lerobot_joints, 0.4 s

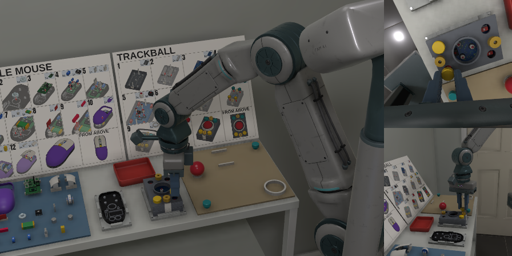R joints -12 24 4 111 -2 45 -38, 507 121 892, 0 0 -100, 82 -58 0, 19. Torso joints 451. Camera -543 784 1857, 70 -47 -54, -57 -82 -2
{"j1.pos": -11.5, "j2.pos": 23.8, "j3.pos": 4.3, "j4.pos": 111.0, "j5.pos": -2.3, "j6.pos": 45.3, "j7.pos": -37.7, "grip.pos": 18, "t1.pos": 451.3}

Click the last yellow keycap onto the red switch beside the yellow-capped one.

{"j1.pos": -11.5, "j2.pos": 24.2, "j3.pos": 4.3, "j4.pos": 111.0, "j5.pos": -2.3, "j6.pos": 44.9, "j7.pos": -37.7, "grip.pos": 0, "t1.pos": 451.2}
